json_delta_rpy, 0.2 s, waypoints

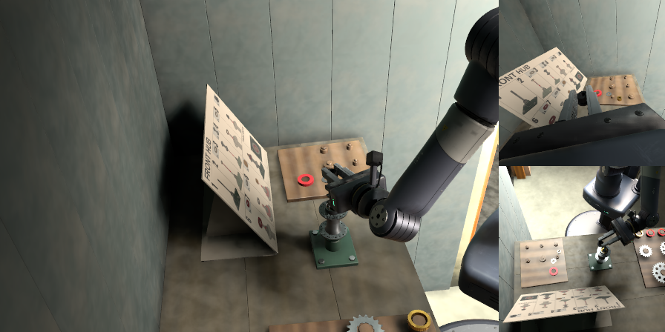R 444 216 1018, 89 -41 -20, -41 -91 3, 18. Camera -61 926 1727, 58 -54 -62, -73 -68 -9

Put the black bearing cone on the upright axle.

{"arm": {"position": {"x": -17.2, "y": 15.1, "z": -8.7}, "rotation": {"roll": 1.1, "pitch": -1.9, "yaw": 5.0}, "grip": 0.13}}
